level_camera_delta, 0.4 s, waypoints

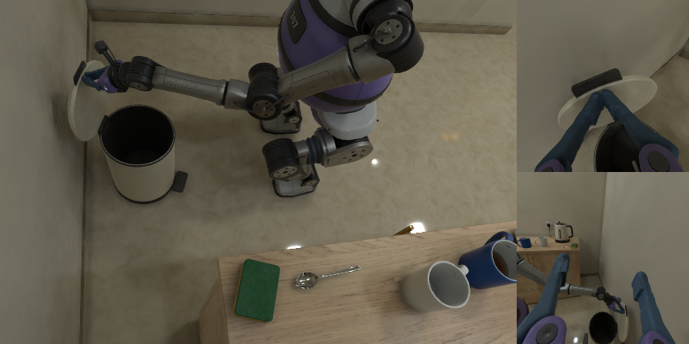R -85 362 964, -10 7 -99, -98 17 11, 100. L -304 903 711, -77 58 28, 34 0 94, 0. Camera 1492, 18 87 45, 98 -20 0

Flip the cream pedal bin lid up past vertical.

L494499501500500500500
